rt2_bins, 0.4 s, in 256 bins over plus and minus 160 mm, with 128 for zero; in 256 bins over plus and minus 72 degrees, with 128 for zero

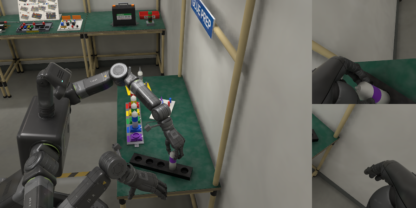R 451 -369 1022, 0 0 -100, 100 9 0, 96, tips 15 -12 123, 21 106 124, 4 106 125, -13 107 122, -28 104 102. L 603 -46 866, 0 0 -100, -59 81 0, 27, tips 16 -25 124, 23 -66 125, 6 -67 125, -10 -40 62, -21 -39 56. Base. Camera 418 -1005 1898, 8 80 -60, 99 -11 0

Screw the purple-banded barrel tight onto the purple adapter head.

0 128 128 128 128 128 128 0 128 128 128 128 128 128 128 128 128 128 128 128 128 128 128 103 165 153 128 128 170 224 128 123 126 128 130 127 128 130 127 128 128 126 128 128 126 128 128 128
